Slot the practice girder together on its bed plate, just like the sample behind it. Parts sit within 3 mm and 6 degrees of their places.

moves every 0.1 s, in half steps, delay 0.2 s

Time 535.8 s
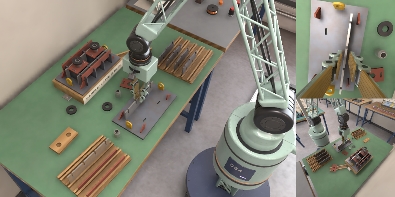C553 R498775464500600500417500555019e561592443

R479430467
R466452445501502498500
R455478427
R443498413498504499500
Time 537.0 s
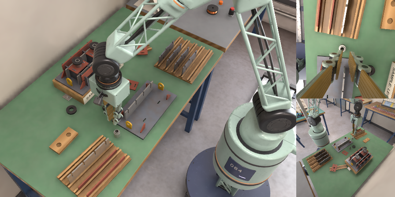C553 R470762418501600502420500560019e553594418

R443510403495504504500
R447510411
R451512421496502502500
R459516437496502502500
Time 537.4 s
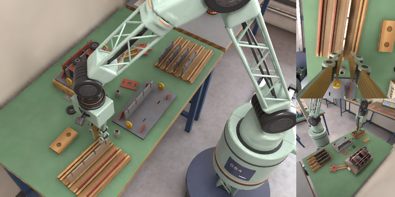C553 R458764399501600502422500562019e544599409

R470520450496502502500
R479518467
R487512480
R495506494
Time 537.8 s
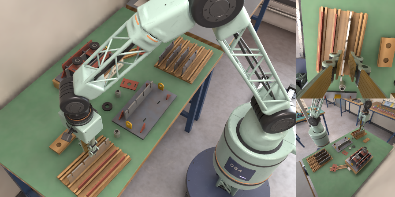C553 R451767387501600501422500563019e537604403

hold
hold
hold
R500506500
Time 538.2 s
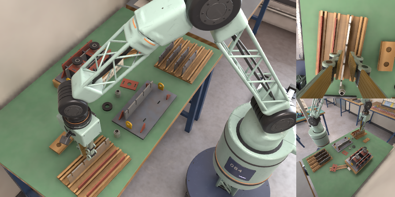C553 R451768387500600500422500563019e537604403

R501516498
R501528498
R500538500
R500538500
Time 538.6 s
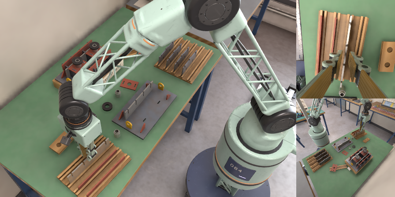C553 R451771387500600500422500563019e535606403

R500532500
R500520500
R500514500
hold
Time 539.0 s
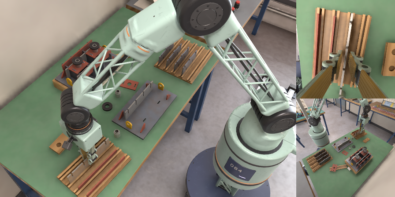C553 R451778387500600500422500563019e532608402

R500502500
hold
hold
R500500500500500500481
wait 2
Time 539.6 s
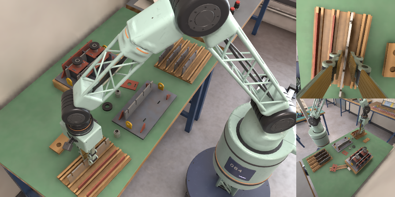C553 R451778387500600500422500563019e531609402

hold
hold
hold
hold
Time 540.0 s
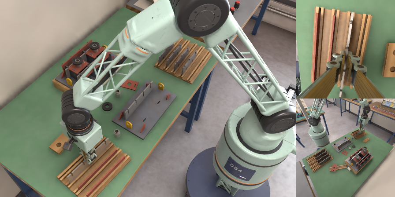C553 R451778387500600500422500563004e531609402

hold
R500490500
R500476500
R503452502
R507436508
R520430523
R537440540500498500500
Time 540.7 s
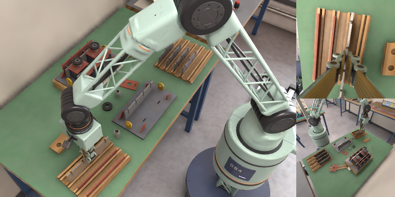C553 R451770387500600500422500563004e536605403

R554462558
R565484571502498501500
R571496578503496500500
R574496578
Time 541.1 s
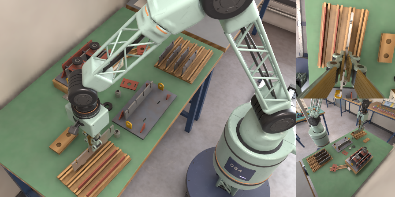C553 R462762399498600499421499562004e548597410

R574496578504498498500
R573496579505496496500
R575496581
R575496581504498498500
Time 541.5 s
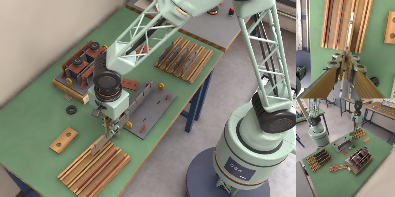C553 R475762413497600500420498560004e560591418

R573496579504498498500
R574496578504496498500
R571496578504496498500
R573496579504496498500
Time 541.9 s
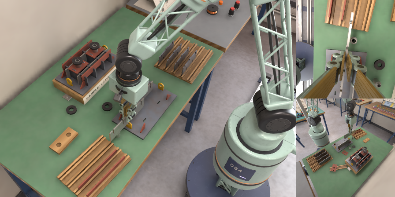C553 R491762430496600500419497558004e571586425

R570500577
R566508572505498496500
R554526558507498498500
R541544543
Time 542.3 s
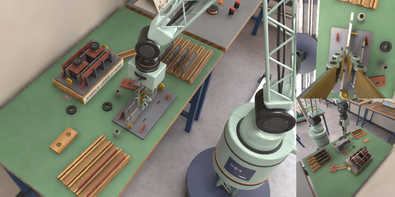C553 R508763448495600500417496556004e580583431

R522552524
R508546509
R502532501
R499518502
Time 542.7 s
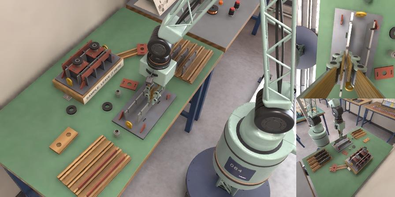C553 R513773453496600502417495555004e573586435

R500506500
hold
hold
hold
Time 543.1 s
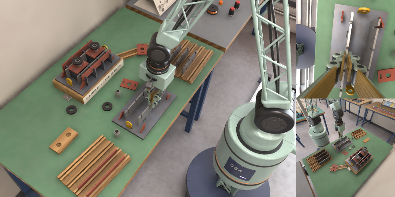C553 R513776454496600503417495555004e570587436

R500502500
R502508501
R502510501
R502506501
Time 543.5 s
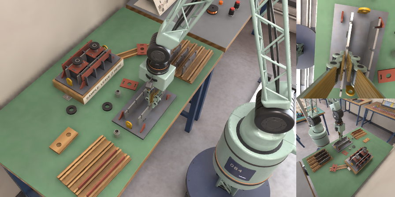C553 R513777454496600503417495555004e569588436

R501502498
R502500497
R504500498
R504500498
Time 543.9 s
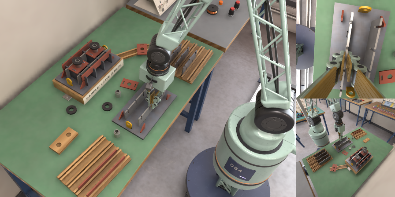C553 R514778454496600503417495555004e568588437

R500504500498500499500
R496506502498500496500
R495506504496500495500
R496506502496500495500
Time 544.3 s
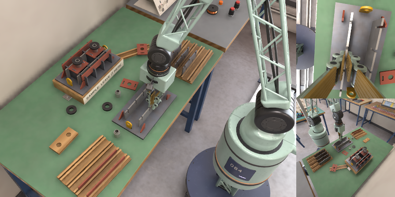C553 R514779454497600502417497555004e567589437

hold
R500500500
hold
R500500500
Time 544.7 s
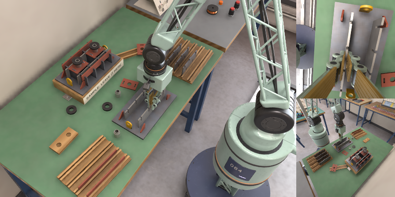C553 R513780454500600501417499555004e564590438

hold
hold
R500502500
hold
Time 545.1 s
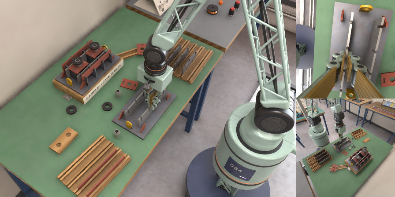C553 R513780454500600501417499555004e564590438

hold
R500498500
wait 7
R500500500500500500513
hold
hold
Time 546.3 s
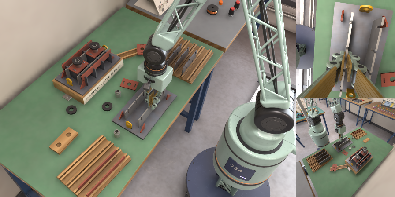C553 R513780454500600500417499555004e564590438

hold
hold
hold
hold
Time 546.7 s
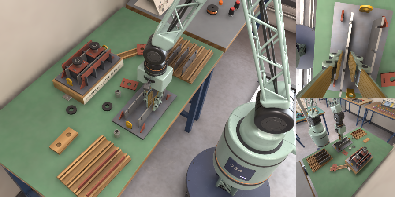C553 R513780454500600500417499555019e564590438

hold
R500498500
hold
hold
hold
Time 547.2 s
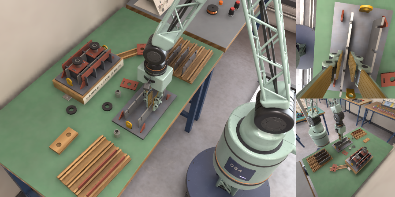C553 R513780454499600500417499555019e565590438

hold
R500492500
R500480500
R500458500
R500438503
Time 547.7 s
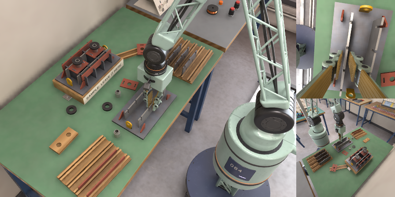C553 R513779454499600500417499555019e567589438

R509426512
R518428526
R533448547
R544472565
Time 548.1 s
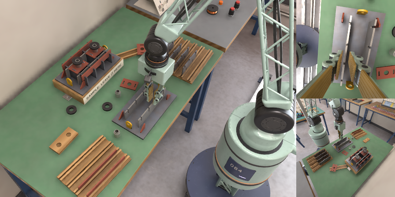C553 R514765455499600501417499555019e582583435

R552494581
R559504589502498497500
R562508591
R563510592
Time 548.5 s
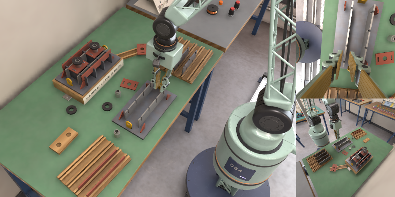C553 R524760469498600499416499555019e590582440

R563510592
R562510591
R562510591505498496500
R562510594
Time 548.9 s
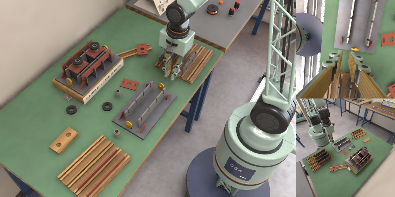C553 R537762488498600498416499554019e594582448

R563510592
R561510588
R556512582505500494500
R551512573
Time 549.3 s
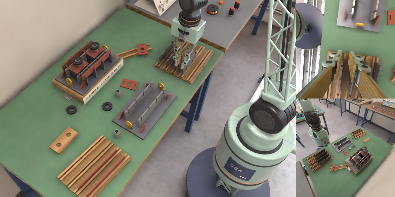C553 R549763507497600498415499553019e597583457

R540516557
R531518543
R520518530
R513512520
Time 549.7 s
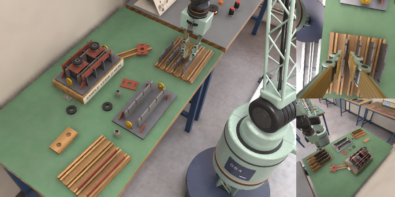C553 R559766521498600498416500554019e598585466

hold
hold
hold
hold
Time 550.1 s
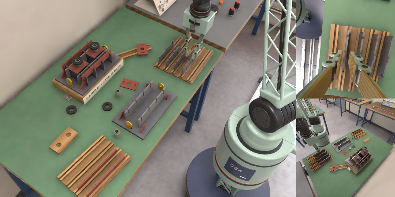C553 R561768524500600499416500554019e597586468

R502508501
R502518501
R499532502500498500500
R500540500
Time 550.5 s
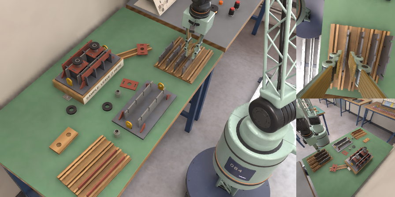C553 R561769524500600500415500553019e596587469

R500540500
R501532498
R500522500
R500514500
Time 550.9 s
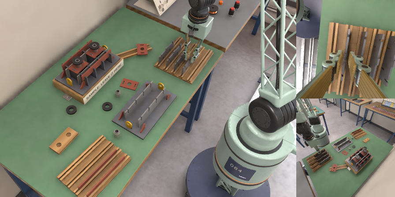C553 R561777524500600500415500553019e592590476

hold
hold
hold
hold
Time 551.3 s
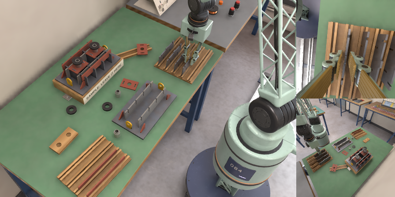C553 R561779524500600500415500553019e591591477

R500500500500500500481
hold
hold
hold
hold
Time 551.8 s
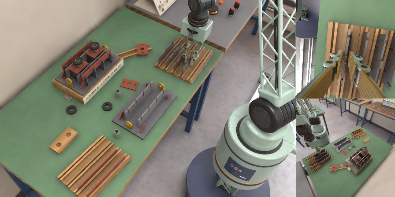C553 R561779524500600500415500553005e591591477

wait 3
R500490500
R500476500
R498452496500502500500
R492434491502506501500
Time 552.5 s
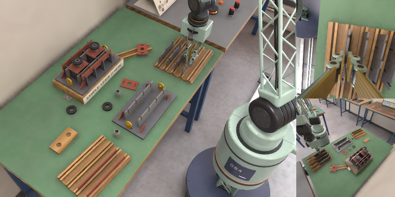C553 R561777524500600500415500553005e592590475

R478432473500518500500
R462444454500530500500
R445466434498542499500
R435480419499548502500
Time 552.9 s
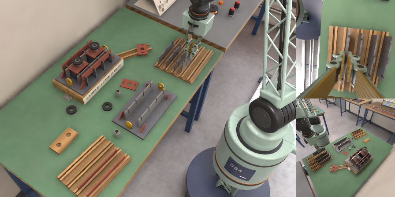C553 R557764519500600501422500563005e597584462

R429488415498552503500
R430488410495554504500
R429490412494554505500
R429490412494554505500
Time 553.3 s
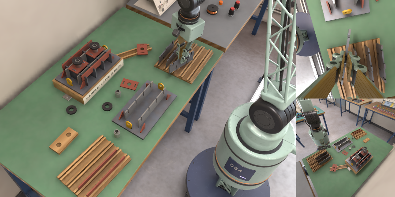C553 R544761504502600503447498585005e594583451

R429488412495554504500
R430488413495554504500
R430488413494554505500
R430488413494554505500
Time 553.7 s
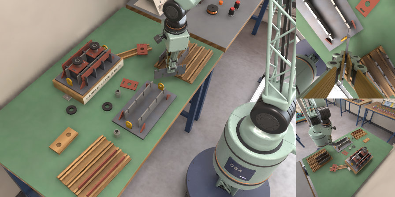C553 R528759484502600503489497599005e589582443

R427488413495552504500
R429492415495552504500
R434496421495548504500
R444502431494542505500
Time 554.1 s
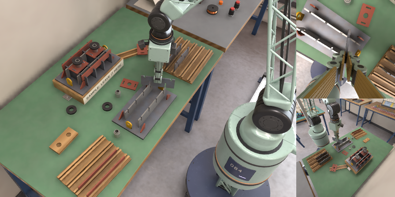C553 R515756468501600503523497597005e584583436

R456516445495534504500
R469524462495524504500
R480524477496516502500
R490514487496510502500
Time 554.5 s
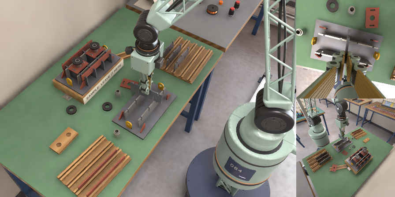C553 R504758455501600502550498586005e577585433

R495506494
hold
R500498500
hold
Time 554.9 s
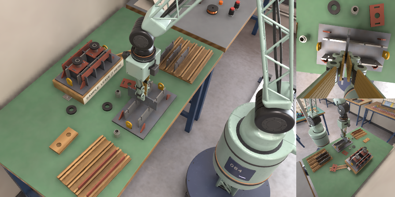C553 R502761452500600500555500583005e575585434

hold
hold
R500504500
R500510500
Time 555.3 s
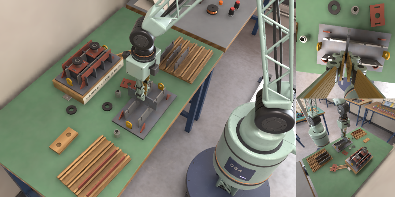C553 R502761453500600500555500583005e574585434

R500514500
R500514500
R500518500
R500522500
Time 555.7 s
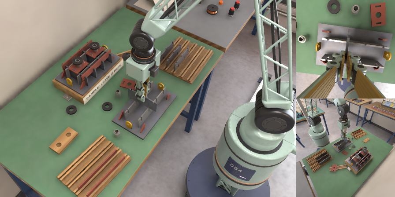C553 R502764453500600500555500583005e572586434

R500524500
R500522500
R501518498
R501516498
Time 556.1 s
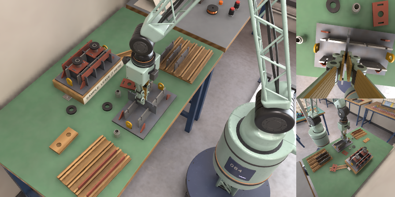C553 R502769453500600500555500583005e567588435

R500518500
R500520500
R500520500
R500520500
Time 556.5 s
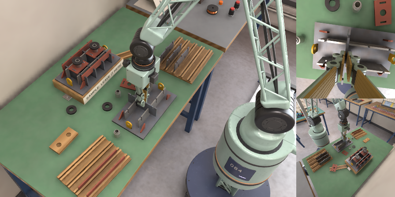C553 R502774452500600500555500583005e564590436

R500518500
R500514500
R500510500
R500506500
